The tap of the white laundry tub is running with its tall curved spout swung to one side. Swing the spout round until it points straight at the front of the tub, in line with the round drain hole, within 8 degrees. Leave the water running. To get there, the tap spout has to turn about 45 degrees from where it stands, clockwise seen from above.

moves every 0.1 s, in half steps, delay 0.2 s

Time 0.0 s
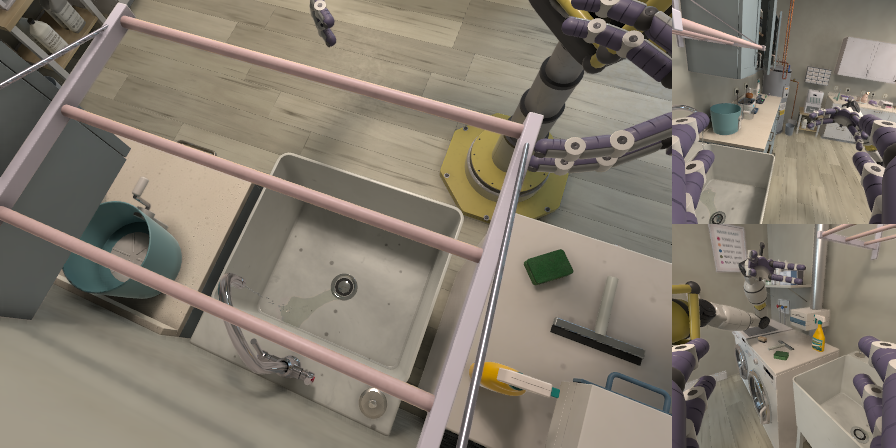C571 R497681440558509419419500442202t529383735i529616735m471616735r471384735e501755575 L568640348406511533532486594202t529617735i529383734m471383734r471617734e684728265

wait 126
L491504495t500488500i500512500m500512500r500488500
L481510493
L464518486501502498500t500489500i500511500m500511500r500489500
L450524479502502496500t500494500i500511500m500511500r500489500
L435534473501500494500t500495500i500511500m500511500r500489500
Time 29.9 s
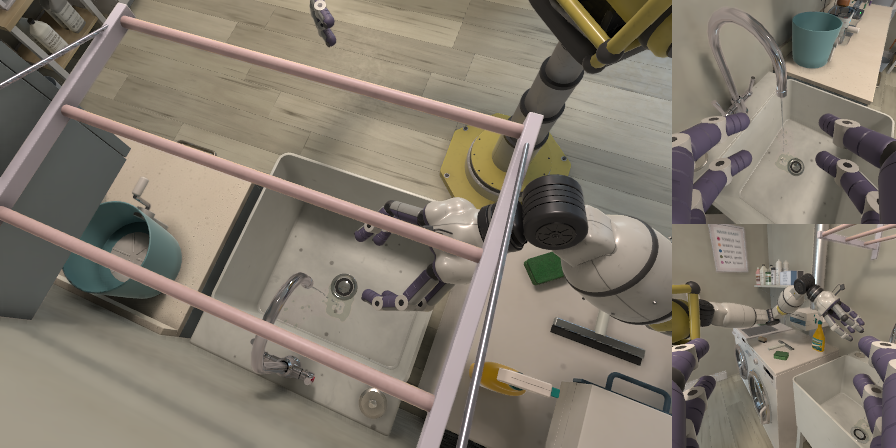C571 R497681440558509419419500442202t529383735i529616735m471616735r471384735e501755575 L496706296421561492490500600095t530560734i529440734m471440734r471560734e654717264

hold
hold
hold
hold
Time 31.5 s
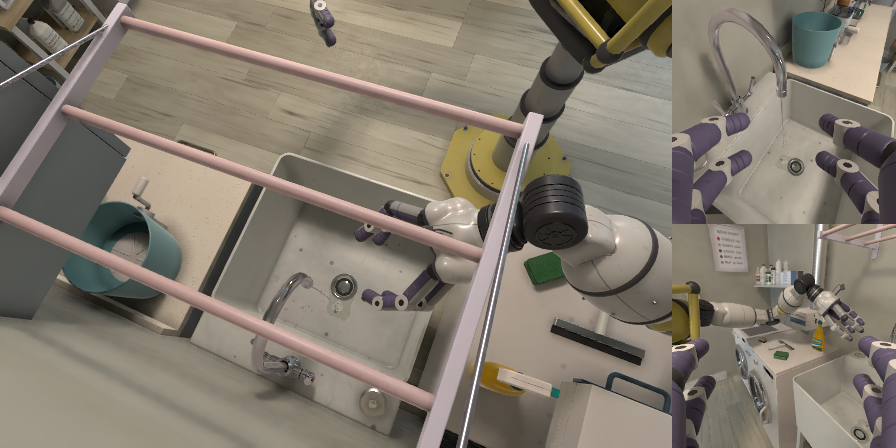C571 R497681440558509419419500442202t529383735i529616735m471616735r471384735e501755575 L496706296421561492490500600095t530560734i529440734m471440734r471560734e654717264

done
